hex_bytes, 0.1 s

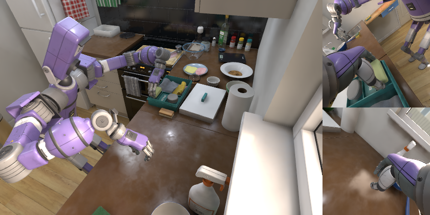R -104 621 432, 9 100 -2, 98 -9 -20, 28, tips 15 25 124, 21 69 125, 4 69 125, -13 69 121. L -73 667 922, -1 100 -2, 45 2 89, 78, tips 15 -2 125, 20 -96 127, 4 -93 125, -12 -93 121. Base. Camera 754, -3 66 75, 100 5 0

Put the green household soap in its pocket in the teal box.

800800800800800800B3B80080080080080080080080080080080080080880180D800800800579800800800800800800800800800800800800800800800
